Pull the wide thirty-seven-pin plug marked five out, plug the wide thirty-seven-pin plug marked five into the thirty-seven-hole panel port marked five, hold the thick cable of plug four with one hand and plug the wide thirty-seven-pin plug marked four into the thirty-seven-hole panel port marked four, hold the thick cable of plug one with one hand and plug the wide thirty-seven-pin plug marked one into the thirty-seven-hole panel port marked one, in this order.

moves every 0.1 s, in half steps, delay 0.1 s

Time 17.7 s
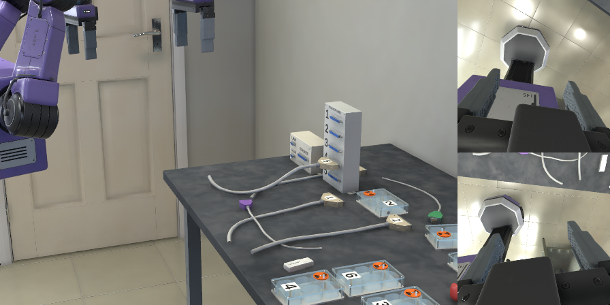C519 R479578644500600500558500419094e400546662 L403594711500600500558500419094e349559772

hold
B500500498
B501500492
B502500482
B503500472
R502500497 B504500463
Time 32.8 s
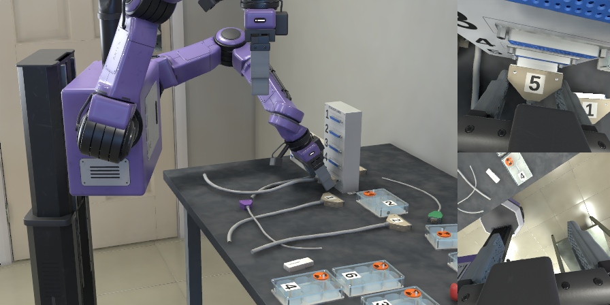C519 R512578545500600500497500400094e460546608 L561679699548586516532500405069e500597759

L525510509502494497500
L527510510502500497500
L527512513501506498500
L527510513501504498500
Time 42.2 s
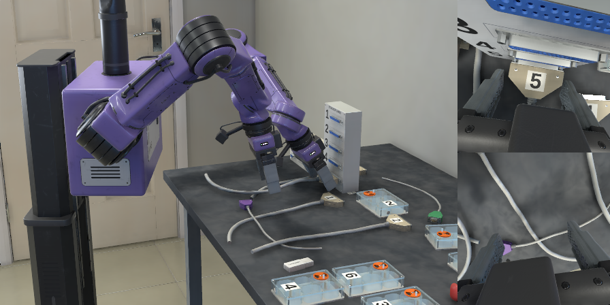C519 R522660652522597503522498403094e488567580 L561678699548587516532500405084e500598759

R492488523505476496500
hold
hold
R500500500
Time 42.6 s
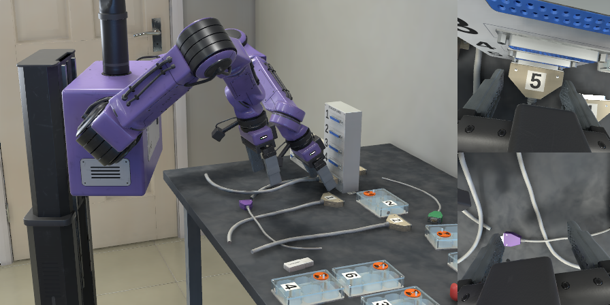C519 R521658656524597509536500407094e488567579 L561678699548586516532500405084e500598759

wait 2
L497494498
R500500500 L490486496
R499500502 L478470498
R500500504501500498460 L469458504
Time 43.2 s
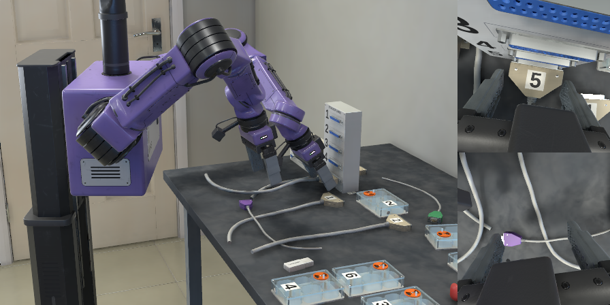C519 R521658656524597509536500407094e488567579 L561678699548586516532500405084e500597759

R499502513501498498460 L461448520499500502500
R499504523502494497460 L460442544
R500508533502492497480 L461440572500498504500
R501510543502490497500 L465442596500498504500
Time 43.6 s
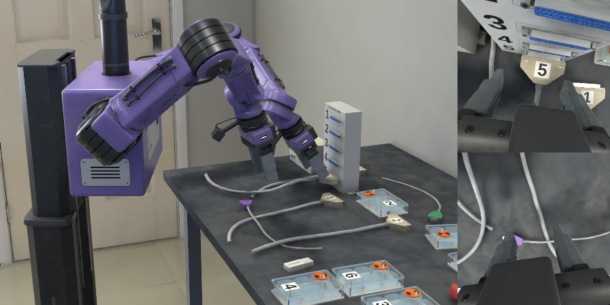C519 R521658658525596510537500407052e489567580 L555670701547587515532499405084e495593764

R502510549502490497500 L468444610498498506500
R501510550503490495500 L472448618
R501510550503488495500 L486454615498498506500e407530571
R500512548503488495500 L503464606e427530551
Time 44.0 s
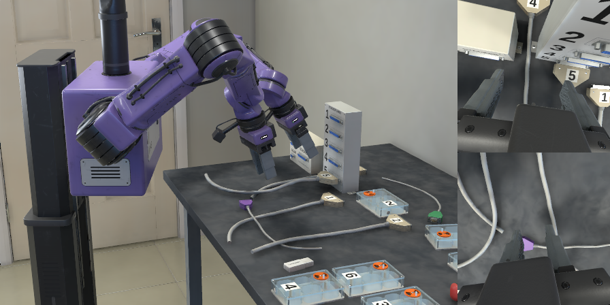C519 R521660665526596512542500409034e492569586 L550660718545588515532499405084e480592778

R501512546503488495500 L536478592500496504500e461522527
R503510544503490495500 L565492580500498504500
R502508542503492495500 L595504567500498504500
R500508540503492495500 L612512559500498504500
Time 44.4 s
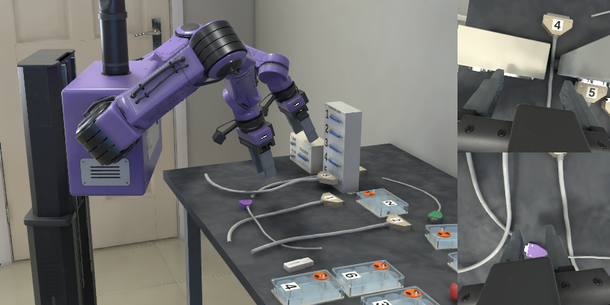C519 R522662673528595515547500412034e494570592 L554656734543589514533499406084e471596784

R501510539504492498500 L622516554
R501510539504490498500 L624518551501498503500
R502510542502490497500 L625520546
R500510548503488495500 L623520541499498502500
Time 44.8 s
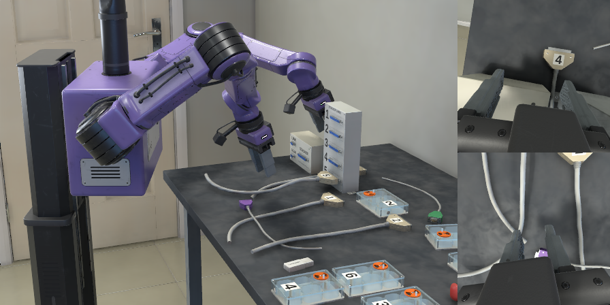C519 R522663680529594518552501414034e495572597 L573658743540590515534500406084e480595779

R501512558504488493500 L623524526498498503500
R501514569504484493500 L619528510498498503500
R501516577505484492500 L609530489498498503500
R501516577505482492500 L594530475498498503500
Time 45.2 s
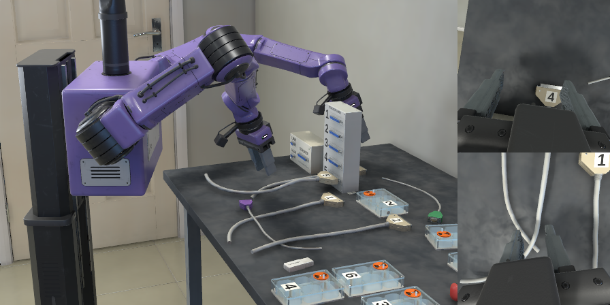C519 R522665689530593522557500418034e497575604 L593662749537592514536500407084e494597767

R500514564506486494500 L569524473498498503500
R499510547505490496500 L547518475
R500504526502494497500 L524510485
hold
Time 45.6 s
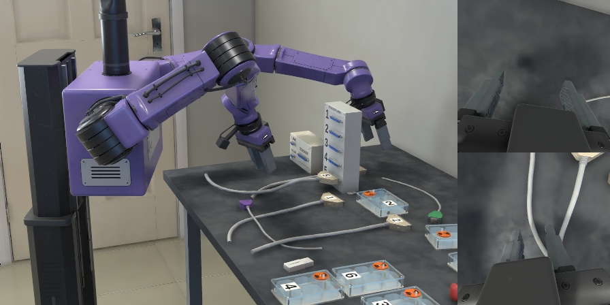C519 R523668700532591527564500423034e498579612 L606666745535593514537500407084e505604752

hold
hold
hold
R503508499
R505516503
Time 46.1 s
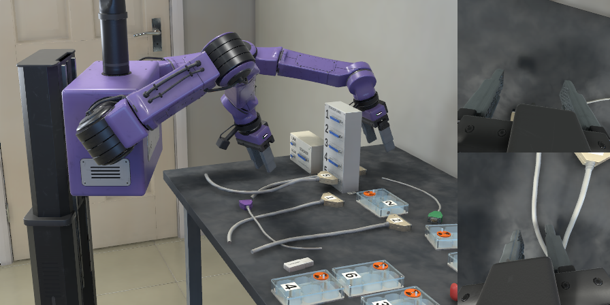C519 R523668702532591527565500424034e498579613 L608667744535593514537500407084e506605750

R512532508500498500500
R517542511
R520550513500496500500
R517548514e508530521
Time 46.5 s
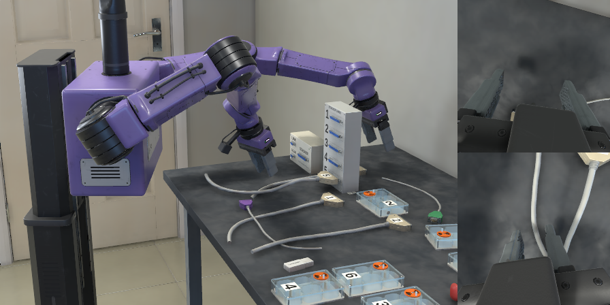C519 R524672703532591528566500425034e499582615 L608667744535593514537500407084e506605750

R516542512e506526520
R511534509e503520518
R507524507
R504516505
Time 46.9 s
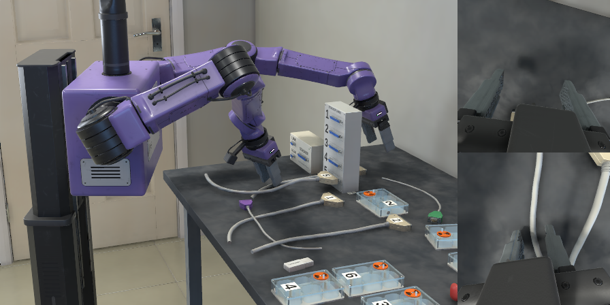C519 R527680705532591528567500426034e500587618 L608667744535593514537500407084e506604750

hold
hold
hold
R500502500500500500466
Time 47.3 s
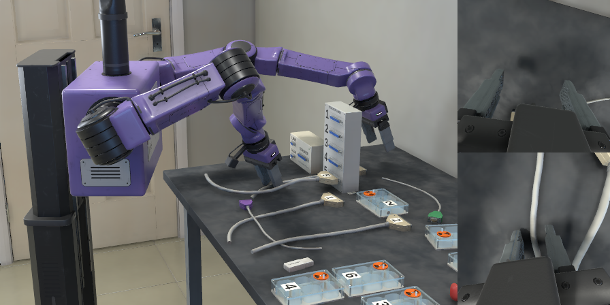C519 R528682705532591528567500426034e500588619 L608667744535593514537500407084e506605750

hold
hold
hold
hold
hold
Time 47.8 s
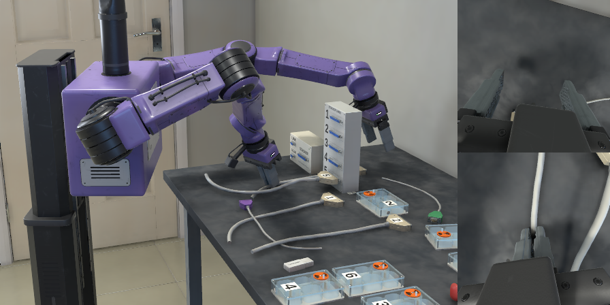C519 R528682705531591528567500426008e500588619 L607667744535593514537500407084e506605750

R509500501500500500500
R516500505
R530500512
R541500521
R548500526
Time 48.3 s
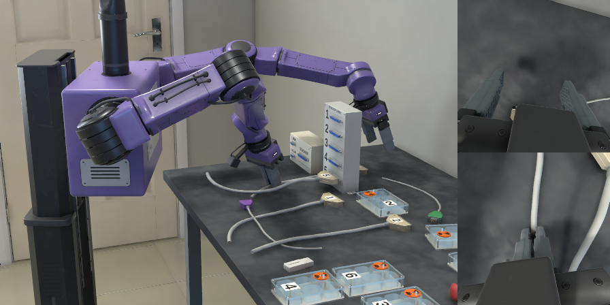C519 R529682706531591528567500426008e501589619 L608667744535593514537500407084e506605750

R554500527
R556498528
R557500529
R557498529
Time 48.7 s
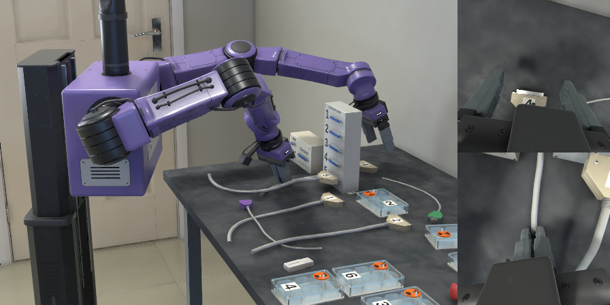C519 R539681710531591528567500426008e502596623 L608667744535593514537500407084e506605750

R549500527
R539498520 L500500500
R526498514
R515498507
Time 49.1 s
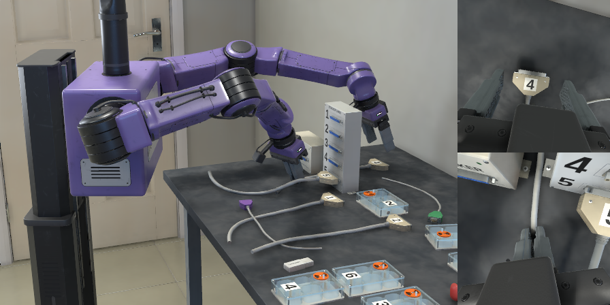C519 R547682714531591528567500426008e502601627 L608667744535593514537500407084e506605750

hold
hold
hold
R500500500 L500506500
L500516500
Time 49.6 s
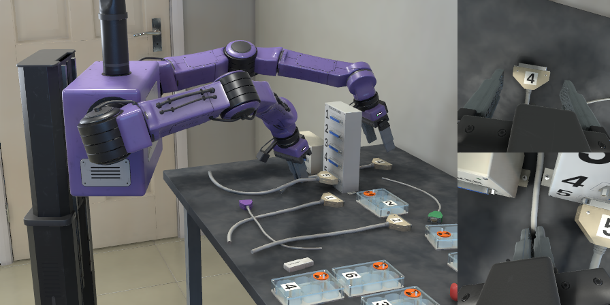C519 R548681715531591528567500426008e501601627 L608667744535593514537500407084e506605750

L499534502501498498500
L499546502502498497500
L499554502503498495500
L499552502
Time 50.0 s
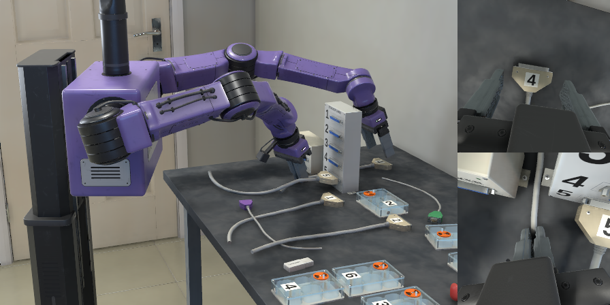C519 R548681715531591528567500426008e501601627 L608673744536592514538500407084e506607750

L499546502502498497500
L500538500
L500526500
L498518499
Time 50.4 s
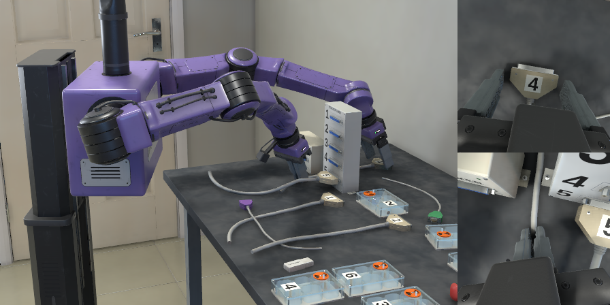C519 R548681715531591528567500426008e501601627 L608680744537591516538500408084e507610750

L500508500
hold
hold
L500500500500500500460
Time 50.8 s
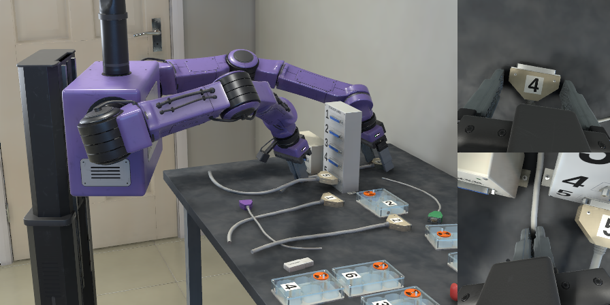C519 R548681715531591528567500426008e501601627 L608682744537591516538500408084e507611750

L500500500500500500460
L500500500500500500460
L498500499500500500490
L498500499500500500490
L500500500500500500490
L500500500
hold
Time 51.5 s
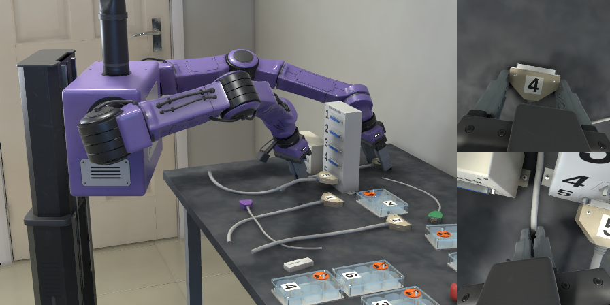C519 R548681715531591528567500426008e501601627 L607682744537591516538500408069e507611750

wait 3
R500492500 L500492500
R502480501 L500482500
R505458503 L501460503
R506438506 L504438505
R509414508 L505412508
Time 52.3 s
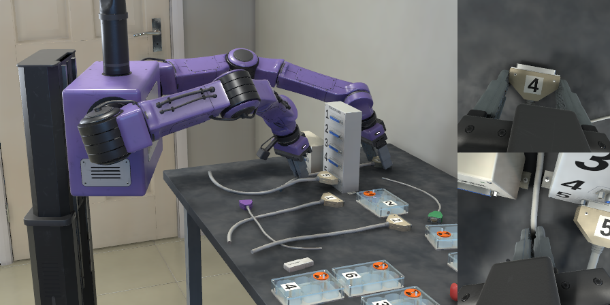C519 R548679715531591528567500426008e501600627 L608680744537591516538500408069e507610750

R505398510 L502398508
R489396510 L485396509
R466404509 L462404507
R433424505e480432487 L430424505
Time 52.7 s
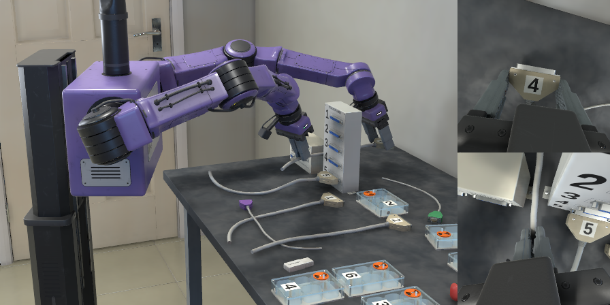C519 R548662717531591528567500426008e499591626 L608663746538591516538500408069e504601753

R406442502 L403442500e427450589
R384464492 L382464491
R373480483 L373482480
R371496472500502500500 L370498469
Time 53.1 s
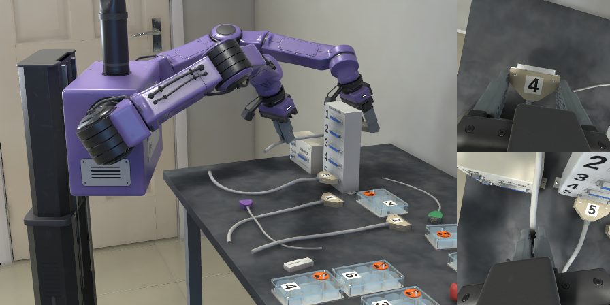C519 R536653717531591528567500426008e496583624 L595654747539591516538500408069e495594765

R371508465 L369510459501502503500
R370516462 L369516457
R370520458e471454486 L369518452
R374520455500502500500 L375518451498502503500
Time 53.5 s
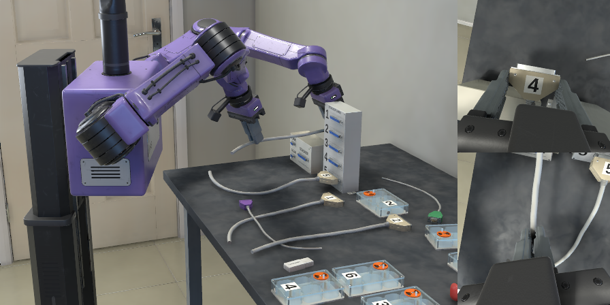C519 R514653713532591528566500425008e493574619 L574654742539591516538501407069e482592776

R386518449 L385518443
R410514436500504500500 L409514430
R439510421 L438512415499502502500
R474508403500504500500 L474508396501504503500e550480463
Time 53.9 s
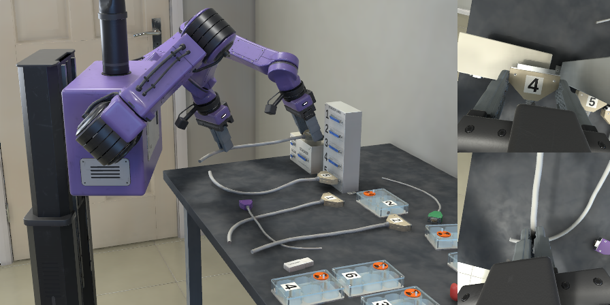C519 R495656705532590528566500425008e488567617 L554657733539591515537500407069e474593782

R501510391 L500510384
R519518389500504500500 L520516380499506502500
R526528393499506502500 L528526382499506502500
R529536410 L532534397497506501500
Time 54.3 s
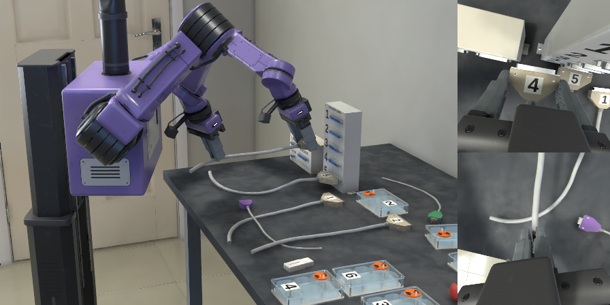C519 R492658689532590528565500424008e488563604 L552658716538591516536501407069e483590774

R529538428498506499500 L532538416
R529532450 L530532441498504499500
R528524468 L526524462
R522514483 L520512480
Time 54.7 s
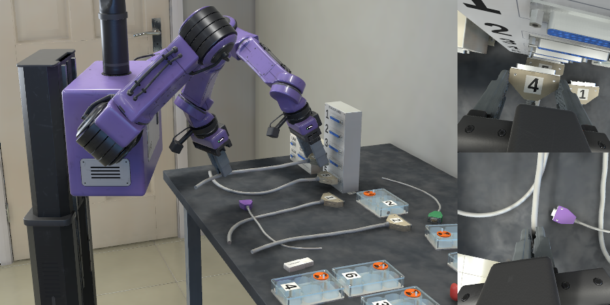C519 R496663676533591526562500422008e488564595 L557664701538591514533501406069e495589762

R516508494 L515504491
hold
hold
hold
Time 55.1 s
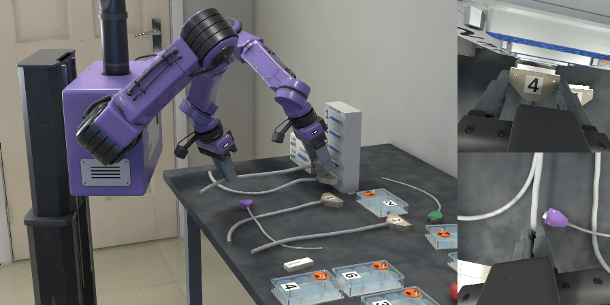C519 R499665674533591526562500422008e489565593 L560666699539591514532501405069e497590759

R503500499
hold
hold
R504500500 L501498498499500502500
L503498499
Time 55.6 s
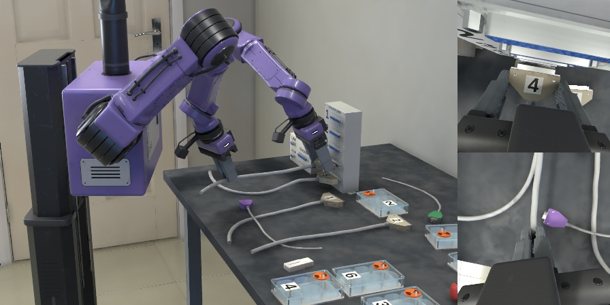C519 R499665674533591526562500422008e489565593 L560666699539591514532501405069e497590759

R507502500 L506498499
R507502500 L507500500
R509502501 L509500501
L509500501
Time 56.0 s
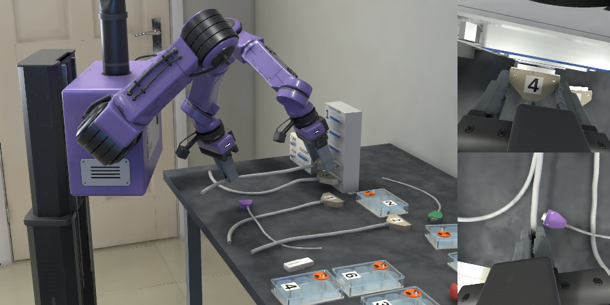C519 R500665674533591526562500422008e489565593 L561666699538591514532501405069e497590759

R506500502 L508500503
L508500503
hold
hold
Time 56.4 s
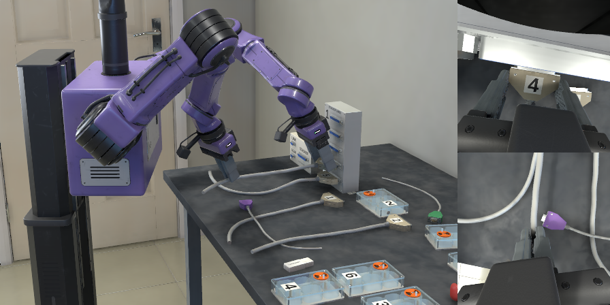C519 R500665674533591526562500422008e489565593 L561666699538591514532501405069e497590759

hold
R506500502 L511504502499500497500
R508500503 L514506504
R510500504 L520508506500496496500
R511500505 L525510506
R512502503 L527510510502500497500
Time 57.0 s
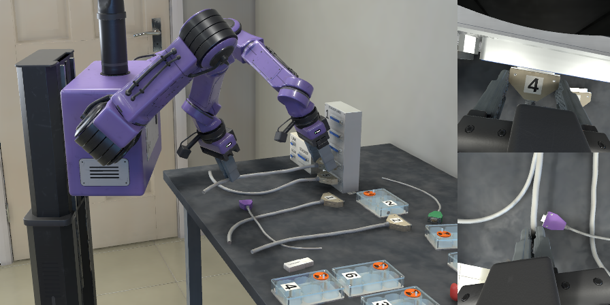C519 R500665674533591526562500422008e489565593 L561666699539591514533500405069e497591759

R514502504 L529510511501508498500
R514504504 L529510511501504498500
L530510509499496497500
R514504504 L530510509500496496500
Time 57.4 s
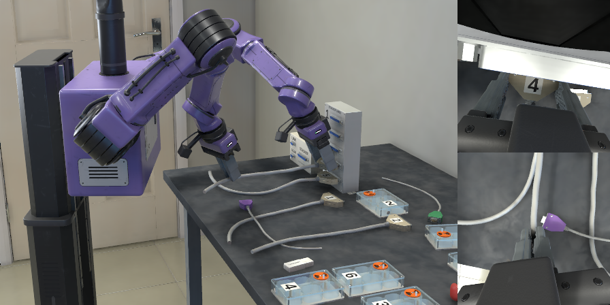C519 R501665674534590526562500422008e490565593 L562666699539591513532500405069e498591759

L525510509502502497500
hold
hold
R511510502501500498500 L522510507501500498500
